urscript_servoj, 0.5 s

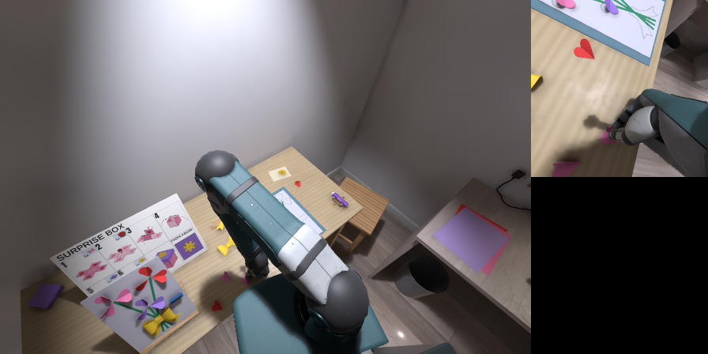R joints -30 68 135 -23 123, 270 146 17, 3 60 -80, -3 -80 -60, 0, tips 15 40 125, 16 55 126, 6 43 74. Torso joints 818. Base. Camera 13 152 962, 61 -17 -78, -28 -96 0
servoj([-0.5281, 1.1834, 2.3612, -0.4072, 2.1399])
rq_move(255)
set_thumb([0.015, 0.040, 0.125])
set_index([0.016, 0.055, 0.126])
set_middle([0.006, 0.043, 0.074])
set_torso([0.818])
set_base([0.000, 0.000, 0.0000])

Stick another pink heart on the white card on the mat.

servoj([-0.5264, 1.1313, 2.4002, -0.3944, 2.1470])
set_thumb([0.016, 0.049, 0.122])
set_index([0.017, 0.047, 0.123])
set_middle([0.006, 0.043, 0.071])
set_base([0.000, 0.000, 0.0003])
